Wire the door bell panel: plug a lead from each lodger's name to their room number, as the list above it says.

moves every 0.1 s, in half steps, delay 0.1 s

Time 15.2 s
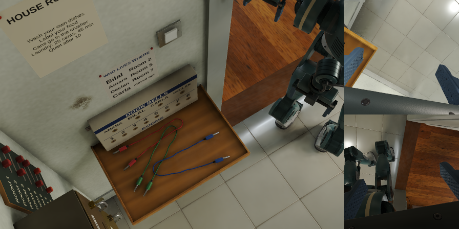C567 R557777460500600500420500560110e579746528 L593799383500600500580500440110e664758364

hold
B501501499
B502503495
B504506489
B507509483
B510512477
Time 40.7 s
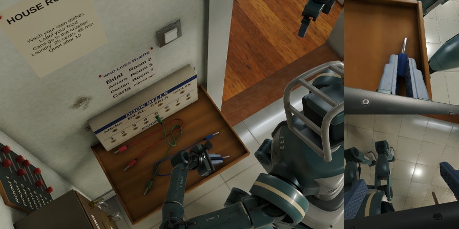C567 R596777448500600500557500582110e665746428 L523880363566571523534500406013e482809283

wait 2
L497486504500492500500
L495470507500484500500
L489454519500470500500
L483450532500456500500
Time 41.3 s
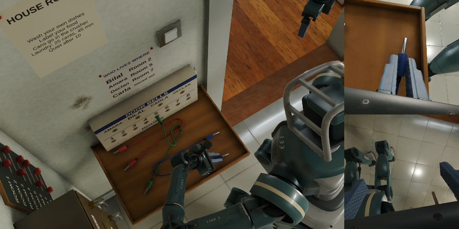C567 R596777448500600500557500582110e665746428 L522876364564571529541500409013e482808280

L475456543500448500500
L468466550500444500500e502476486
L463478553500442500500e500470500
L461486555500444500500
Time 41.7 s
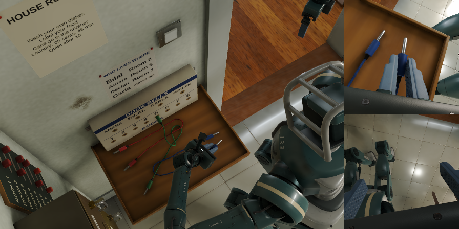C567 R596777448500600500557500582110e665746428 L515867375546571553576499435013e484801276

L463490553500446502500
L464494551500448502500e492472527
L464494547500452500500e493486531
L467498543500454500500e492504525
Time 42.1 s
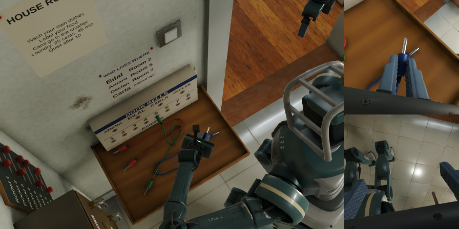C567 R596777448500600500557500582110e665746428 L507865386523571566595500467013e482796282

L467498543500454500500e492530523
L463498545500450500500e492554523
L456498550500444500500
L456498550502440502500
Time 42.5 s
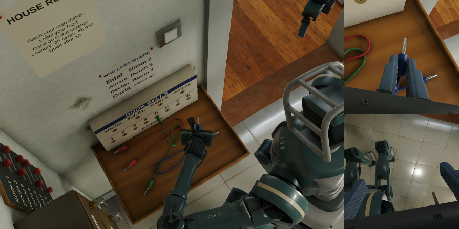C567 R596777448500600500557500582110e665746428 L501865394503572570600499497013e481802286

L458498548502442502500
L461500542502444500500
L466502537502450500500e500522567
L478502527500462500500
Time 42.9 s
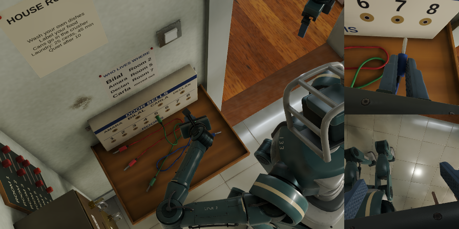C567 R596777448500600500557499582110e665746428 L491865404471571564591500541013e479812301

L487502516500476500500
hold
hold
L500500498500500500500
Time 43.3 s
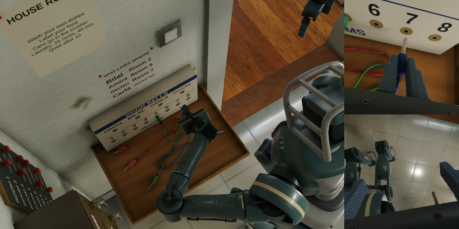C567 R596777448500600500557500582110e665746428 L489865406465571561586500551013e480813305

hold
L500500502
L497502506
L493502509498498500500
L492500511
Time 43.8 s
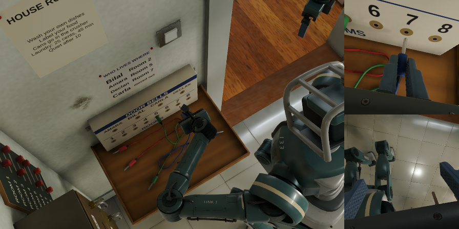C567 R596777448500600500557500582110e665746428 L489866407464572560586500551013e480813306

L492500513
L492500513
L492500513
L491500517
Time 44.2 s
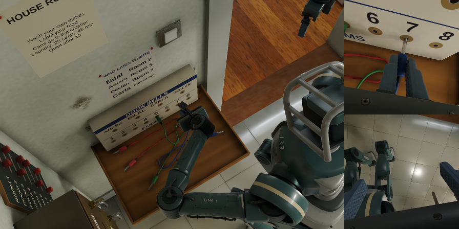C567 R596777448500600500557500582110e665746428 L487866410464572560586500552013e480813308

L489500521
L486500524
L481500529502500502500
L481500531
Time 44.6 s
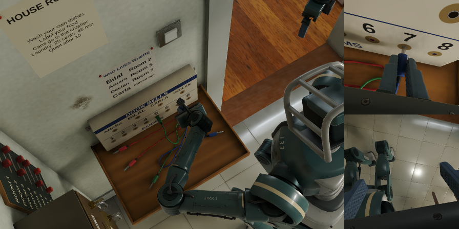C567 R596777447500600500557499582110e665746428 L485866413464572559586500552013e480813311

L478500535
L481500531
L484500524
L484500526
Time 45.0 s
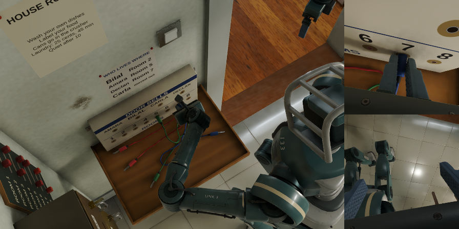C567 R597777447500600501557499582110e665746428 L484866416464573559586500552013e480813314

hold
hold
L484500524
L489500517e501498506
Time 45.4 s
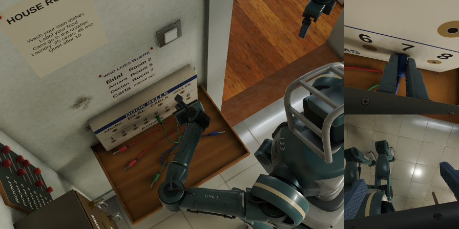C567 R597777447500600501557499582110e665746428 L484866416465573558586500552013e480813314

L495500507
L498500502
L500500498
L502500498
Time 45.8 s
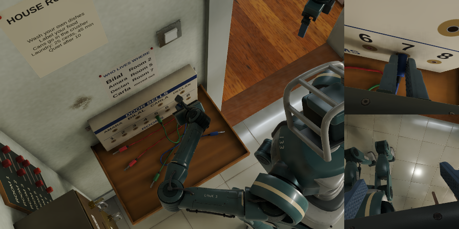C567 R596777448500600500557500582110e665746428 L484866416464572559586500552013e480813313

hold
hold
L502500498502500500519
L500500500
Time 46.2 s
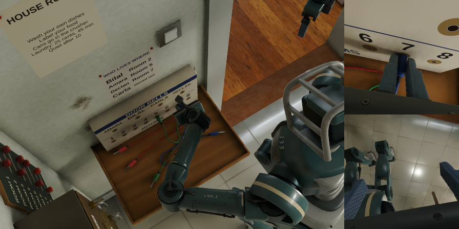C567 R596777448500600500557500582110e665746428 L484866416464572560586500552019e480813313

hold
L498500502
hold
hold
hold
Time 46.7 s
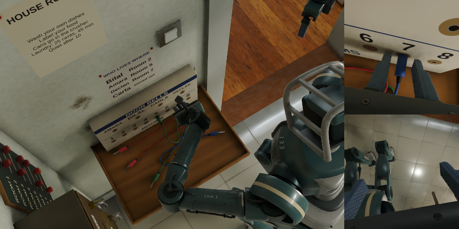C567 R596777448500600500557500582110e665746428 L484866416464571560586500552032e480813313

L508492489500506500500
L518484476500516500500
L528476462500530500500
L536474453500542500500
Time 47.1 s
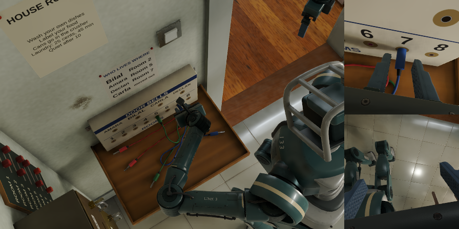C567 R596777448500600500557500582110e665746428 L487863411471571564591500541032e479811306

L538478453498550500500e497460429
L537484459498554500500e501458441
Re500498498 L536490465498556498500e504460450
Re500498498 L532496466500556498500e504464462
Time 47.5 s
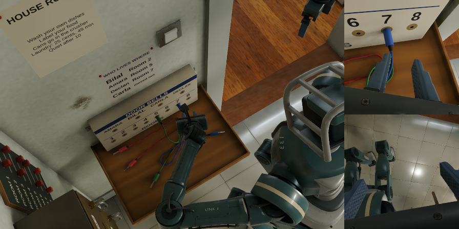C567 R596777448500600500557500582110e665746428 L495859402497572570600500504032e480803293

Re500500498 L527498472500554498500e504474474
L524500475500552500500
L526502478500554500500
L526506478500556500500
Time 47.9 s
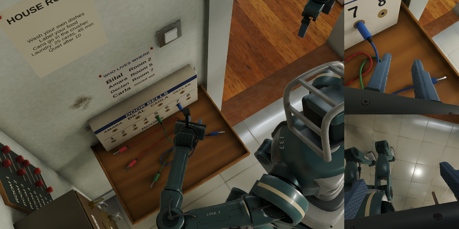C567 R596777448500600500557500582110e665746428 L501859397523572566594500466032e480801288

L524506477500556498500
L522508477500556498500
L521508479500558498500
L519510481502558500500
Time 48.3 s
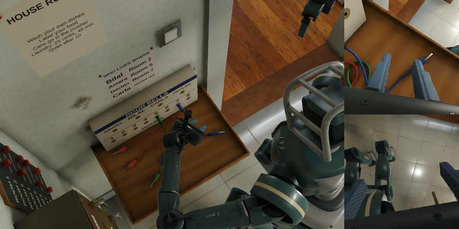C567 R596777448500600500557500582110e665746428 L505860392548571551573500432032e480808290

L517510484502556500500
L512514486500554500500
L508516489500552500500
L503518492500548500500
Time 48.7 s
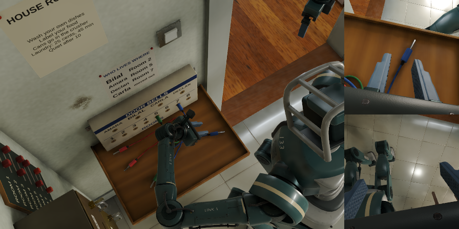C567 R596777448500600500557500582110e665746428 L508863389564571529540500409032e480812300

L500516498500538500500e501502549
L500512500500524500500e501498535
L500506500500512500500e501502518
L500502500
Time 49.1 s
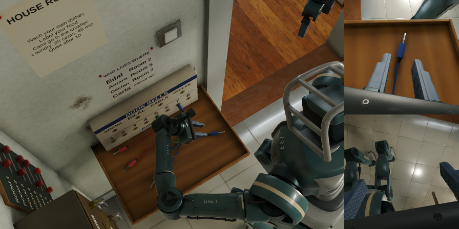C567 R596777448500600500557500582110e665746428 L508866389569571515521500402032e480813307

hold
hold
L510504502
L524510504
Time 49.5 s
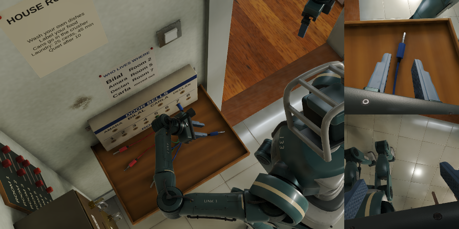C567 R596777448500600500557500582110e665746428 L508866389569571515521500402032e480813307

L541524508500502500500
L551538510498504500500
L543550509
L526554504500502500500
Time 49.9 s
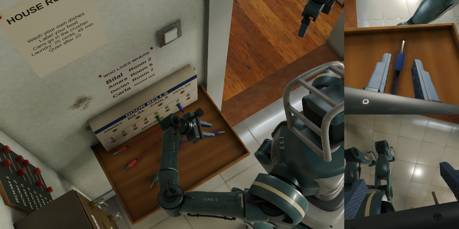C567 R596777448500600500557500582110e665746428 L517872391569571513519499402032e480816310

L512544502
L504528501
L500514500
hold
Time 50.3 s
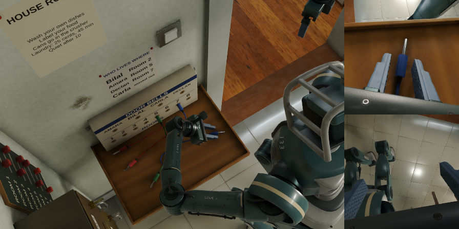C567 R596777448500600500557500582110e665746428 L519880391570571513519500402032e481821312

hold
L498498500500500500468
hold
hold
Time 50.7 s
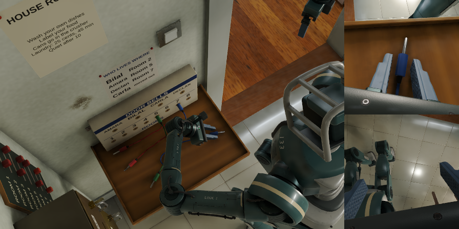C567 R596777448500600500557500582110e665746428 L519880391570571513519500402020e481821312

L500500500
hold
hold
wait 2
L500484502500494500500
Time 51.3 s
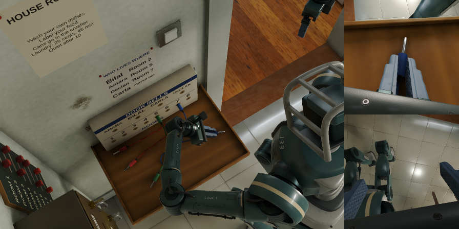C567 R596777448500600500557500582110e665746428 L519880391570571513519500402013e481821312

L499466504500486500500
L495440509500472502500
L490426513500458500500e489452454
L485426516500448500500
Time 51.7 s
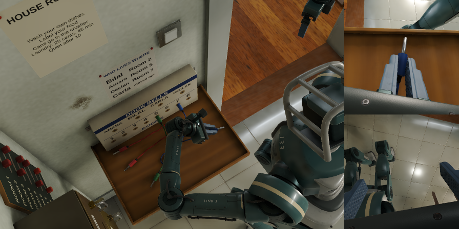C567 R596777448500600500557500582110e665746428 L518871392566571523533500406013e480817308

L483438518500444500500
L481448519500444500500
L477456521500444500500
L475464518500444500500
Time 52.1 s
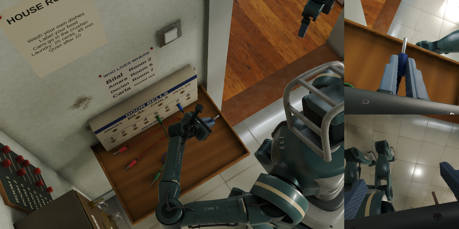C567 R596777448500600500557500582110e665746428 L514858396552571548568500427013e479807297

L475470518500444500500
L473474518500444500500
L473476518500444502500e504436499
L473476516500444500500e505442505
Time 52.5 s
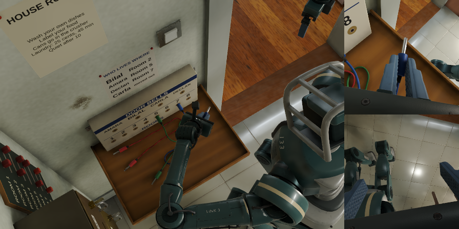C567 R596777448500600500557500582110e665746428 L508851400525571566593500464013e480795293

L473476516500444500500e502478510
L471480518500442500500e498502514
L469482519500442500500
L469482519500442500500
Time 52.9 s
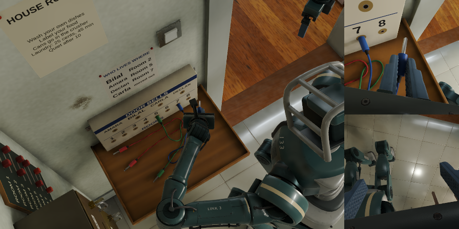C567 R596777448500600500557500582110e665746428 L503847403501571570600500499013e480792294

L471484520500442500500
L471490520502444500500
L473494520502450500500e501498557
L481498515502462500500
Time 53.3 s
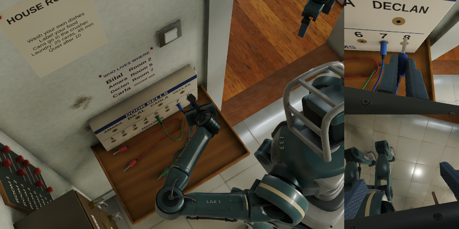C567 R596777448500600500557499582110e665746428 L496844408470571564590500543013e480793307

L488500510500476500500
L493502505500488500500
L498500502
hold
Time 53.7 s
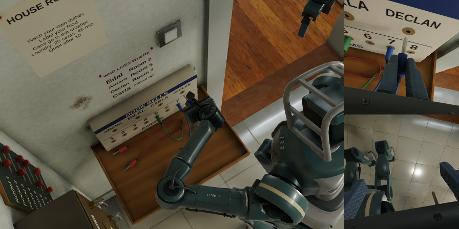C567 R596777448500600500557500582110e665746428 L495845409463571560585500553013e480793311

hold
L499500506498502500500
L496498512
L496498514498502500500
L494500511
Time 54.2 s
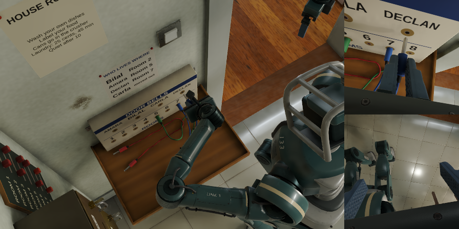C567 R596777448500600500557500582110e665746428 L494844410463571560585500552013e480793312

L494500513500502500500
L492500513
L492500515
L489500519
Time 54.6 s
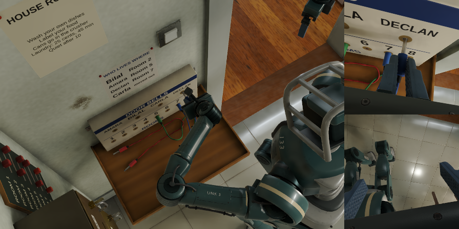C567 R596777448500600500557500582110e665746428 L493844413464572560586500551013e480793314

L486500524
L483500530
L483500534
L481500533
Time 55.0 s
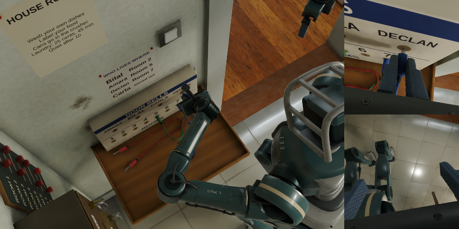C567 R596777447500600500557499582110e665746428 L491844417464572559586500551013e481793316

L478500535e503500517
L486500524e502496510
L486498526
hold
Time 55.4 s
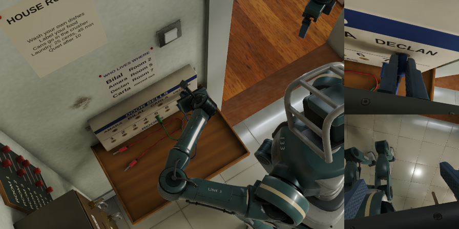C567 R597777447500600501557499582110e665746428 L489844419465573558586500551013e481792319

hold
hold
L491498517
L495498507
L500498502
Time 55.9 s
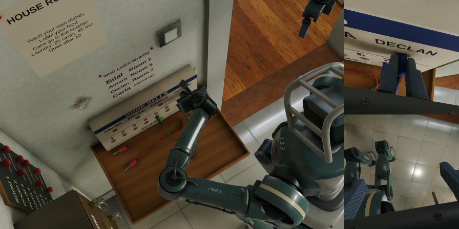C567 R596777447500600501557499582110e665746428 L489845419465574558586500551013e481792319

L502498498
L502498498
hold
hold
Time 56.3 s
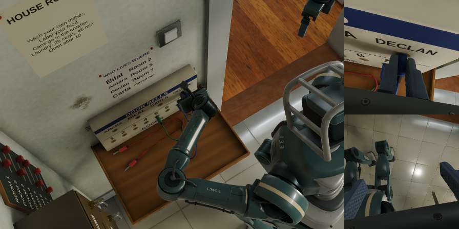C567 R596777448500600500557500582110e665746428 L489845419464572560586500551013e481793318

L502498500500500500519
hold
L500498500
hold
hold
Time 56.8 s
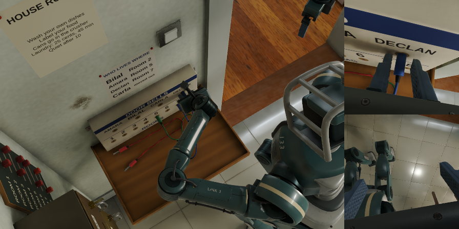C567 R596777448500600500557500582110e665746428 L490844419464572560586500551032e481793318

hold
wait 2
L504494486500494498490
L507486467501486496500
L497478439499472492500
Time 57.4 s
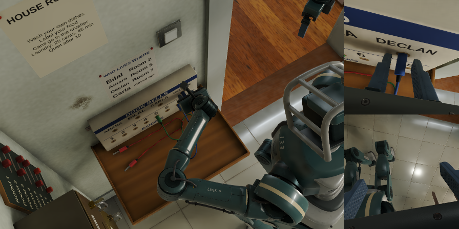C567 R596777448500600500557500582110e665746428 L490844418464572559585500552026e481793317

L482480418498458486500e497482455
L460490409499450484500e496488445
L439502410501446482500e496500437
L422514413503444482500e496508433
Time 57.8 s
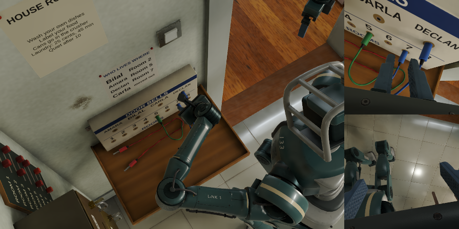C567 R596777448500600500557500582110e665746428 L485840400455576546564492577022e480790304

L414522418505446483500
L407526421505446483500
L404528426506446485500
L401534434510446487500
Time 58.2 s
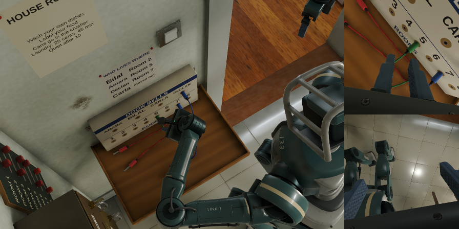C567 R596777448500600500557500582110e665746428 L469844384450581532532483593022e480793294

L401540444512446488500e503522470
L401546460512446488500e501518494
Re500504502 L404550479514446490500e495522517
L412558505513450492500e491532543
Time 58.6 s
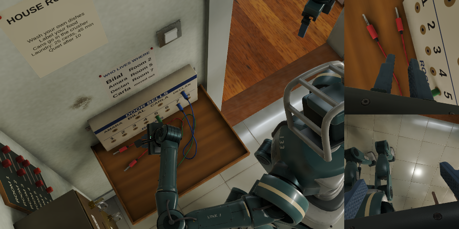C567 R596777448500600500557500582110e665746428 L448852372449584518491474596022e481798288

L423558524513456494500e490526563
L448550532510470498500e494526562
L473530530506482499500
L491514519
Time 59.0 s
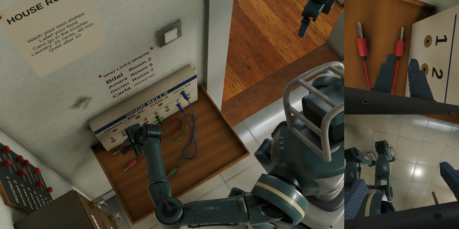C567 R596777448500600500557500582110e665747428 L431865375449585509459466585022e479805300

hold
hold
hold
hold
L495504495
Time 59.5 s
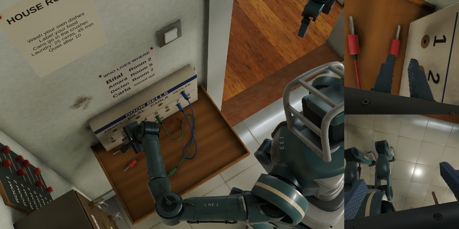C567 R596777448500600500557500582110e665746428 L430866377449586509457466584022e479805301

L487512490500500502500
L478530486500498502500
L476544488
L480550497
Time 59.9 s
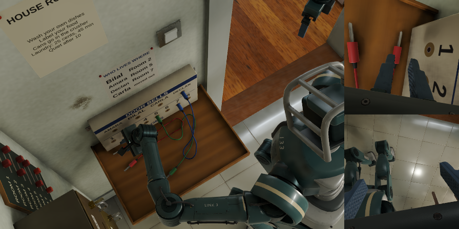C567 R596777448500600500557500582110e665746428 L427870375448585508457466583022e479807301

L487546504
L493534507
L497522506
L502512500494500497500
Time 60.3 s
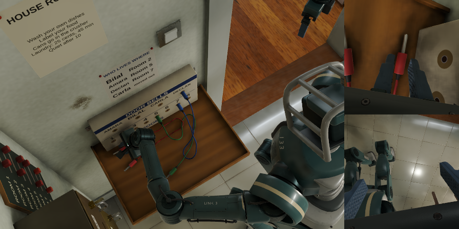C567 R596777448500600500557500582110e665746428 L424879376448585508457466583022e479811304

L505506493487500494500
L506504487479500491500
L509504483476500488500
L509504483478500488500
